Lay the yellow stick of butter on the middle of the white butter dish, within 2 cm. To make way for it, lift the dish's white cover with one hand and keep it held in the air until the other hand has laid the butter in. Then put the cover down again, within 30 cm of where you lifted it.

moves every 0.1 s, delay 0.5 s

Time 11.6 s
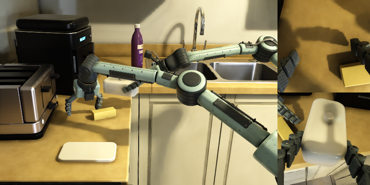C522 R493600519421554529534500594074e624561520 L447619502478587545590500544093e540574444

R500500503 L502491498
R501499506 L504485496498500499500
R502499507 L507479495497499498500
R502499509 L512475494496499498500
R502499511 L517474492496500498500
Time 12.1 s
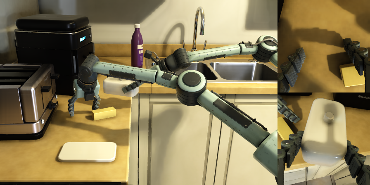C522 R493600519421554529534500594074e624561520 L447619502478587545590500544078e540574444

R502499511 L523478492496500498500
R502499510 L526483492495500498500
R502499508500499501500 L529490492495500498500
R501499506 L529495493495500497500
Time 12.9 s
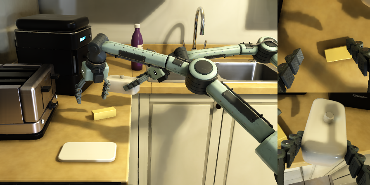C522 R494600526421554529534500594074e626563523 L458603497481591536589501545092e548565446

R500499500
hold
hold
hold
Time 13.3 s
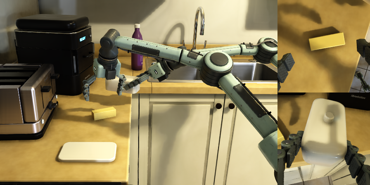C522 R494600528421554528533500594074e627563524 L470602494484594531589500545116e560561451

L500503501
L499507502
L498513505
L497519507
L497523508
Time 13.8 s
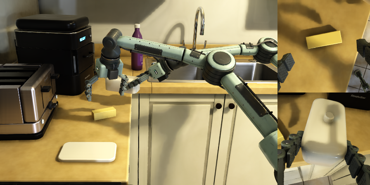C522 R494600528421554528533500594074e627563524 L470602494484594531589500545116e560561451

L497525508e496508504
L497523508500501500500
L497519506
L498513504
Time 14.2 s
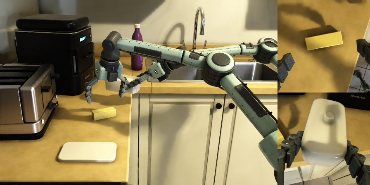C522 R494600528421554528533500594074e627563524 L470605495484594531589500545116e560562452

L499507502500500500500
L500503501
hold
L500499500500500500462
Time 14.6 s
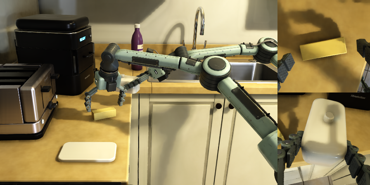C522 R494600528421554528533500594074e627563524 L468617499485594531590500544116e558567454

hold
hold
hold
hold
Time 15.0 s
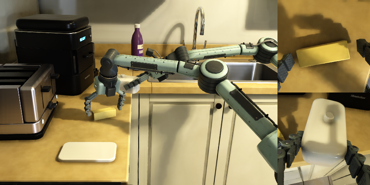C522 R494600528421554528533500594074e627563524 L468620500485594531590500544116e558568454

hold
hold
hold
hold
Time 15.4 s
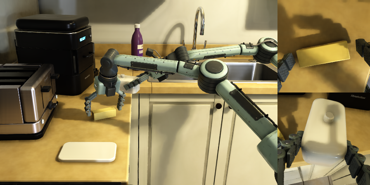C522 R494600528421554528533500594074e627563524 L468620500485594531590500544105e558568454

hold
L501497499500500500493
L501492497500500500504
L503481493
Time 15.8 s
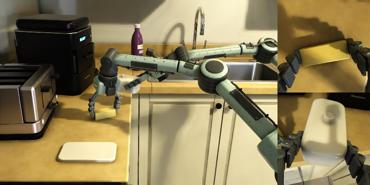C522 R494600528421554528533500594074e627563524 L468619500485594531590500544083e558568454

L504473489
L504470482500502500500
L502472473500505500500
L499477462500507499500
